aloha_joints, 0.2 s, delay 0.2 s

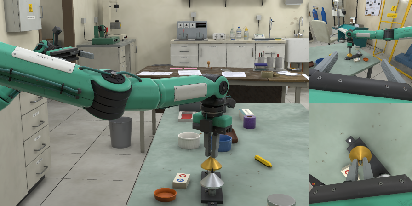R joints 68 28 -61 43 -116 87 -10, 778 -372 86, 0 0 -100, 36 -93 0, 13. L joints 23 24 -6 117 -85 67 -44, 550 115 348, 24 -97 -7, -97 -24 -9, 110. Torso joints 691. Camera 9 -1286 509, 51 83 -22, 85 -53 -1
[0.403, 0.424, -0.113, 2.041, -1.475, 1.177, -0.776, 1.00, 1.181, 0.489, -1.065, 0.755, -2.033, 1.525, -0.180, 0.12, 0.691]

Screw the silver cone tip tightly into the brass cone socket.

[0.401, 0.424, -0.113, 2.040, -1.475, 1.177, -0.778, 1.00, 1.196, 0.496, -1.108, 0.750, -1.990, 1.505, -1.068, 0.12, 0.692]
